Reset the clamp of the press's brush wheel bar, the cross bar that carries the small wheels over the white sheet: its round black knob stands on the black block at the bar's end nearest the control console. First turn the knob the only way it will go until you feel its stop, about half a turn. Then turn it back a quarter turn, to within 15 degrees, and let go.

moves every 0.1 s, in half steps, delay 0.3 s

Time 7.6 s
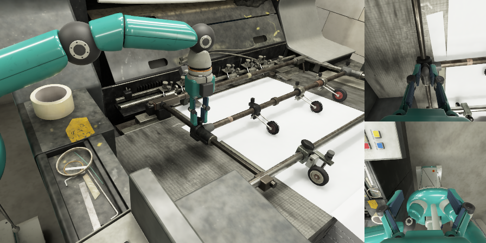C539 R402556273500600500418500443096e337523289 L526619408509599486586499552021e451562395

L498498500498486502500
hold
hold
hold
L498498500502518498500
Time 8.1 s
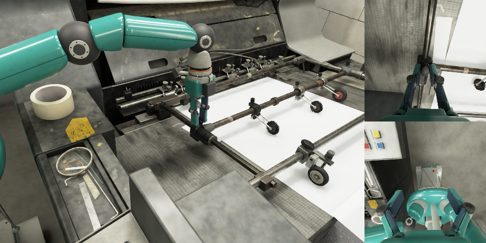C539 R402556272500600500418500443096e337523289 L526619407510599486577501564021e451562395

L498498500504544494500
L498498500506568492500
L498498500508582490500
L498498500508588488500
L498498500508588488500
L498498500508588488500
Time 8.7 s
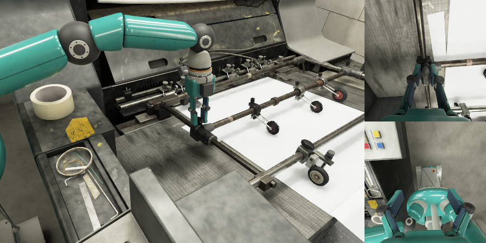C539 R402556272500600500418500443096e337523289 L526619407510599486595495531021e451562395

L498498500508588488500
L498498500508582490500
L498498500508572492500
L498498500506554494500
L498498500504534496500
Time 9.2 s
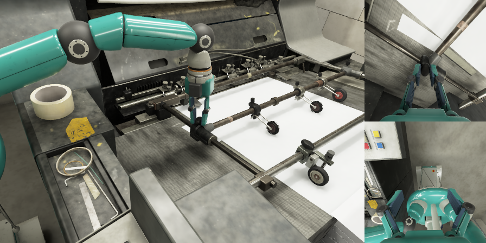C539 R402556272500600500418500443096e337523289 L526619407510599486586484451021e451561395

L498496500502516498500
hold
hold
L498496500500500502519
hold
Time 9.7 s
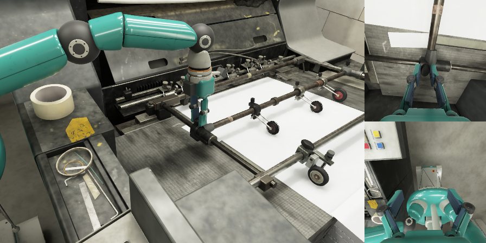C539 R402556272500600500418500443096e337523289 L526619407510599486562483424021e451561395

hold
hold
hold
L500500500
L500496500500500500518
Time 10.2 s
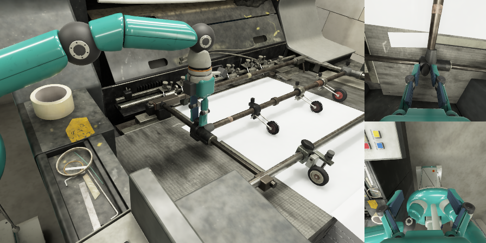C539 R402556272500600500418500443096e337523289 L525619407509599486562483423030e451562395

L498484502
L494468504500500500532
L486444506
L476426509500500500527
L456424503
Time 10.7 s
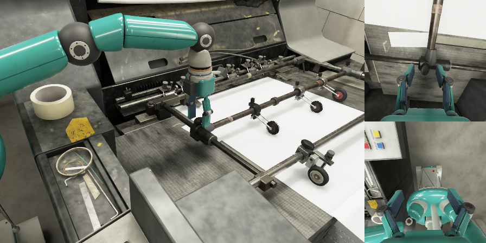C539 R402556272500600500418500443096e337523289 L525617407509599486562483423063e451561395

R498496502 L440432497
L432444494
L438458493
L454474493
L472484495
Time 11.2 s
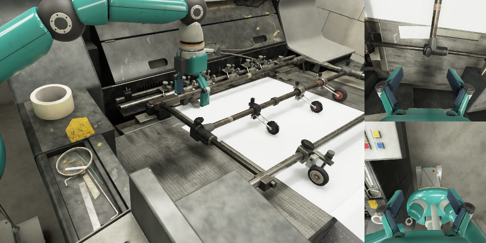C539 R402556273500600500418500443096e337523289 L516601408509599486562483423096e442546394

L486492498
L496496500500500500500
hold
hold
hold
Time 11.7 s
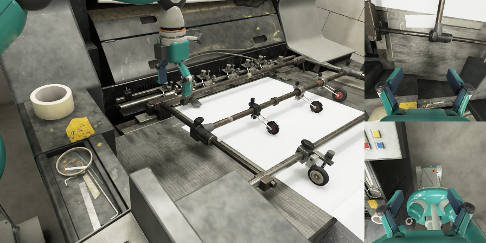C539 R402556273500600500418500443096e337523289 L505594406509599486562483423096e431533393

hold
hold
L502498502
hold
hold
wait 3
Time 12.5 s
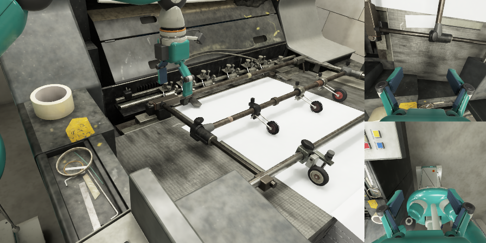C539 R402556273500600500418500443096e337523289 L506594406509599486562483423096e432533393

hold
hold
hold
hold
hold
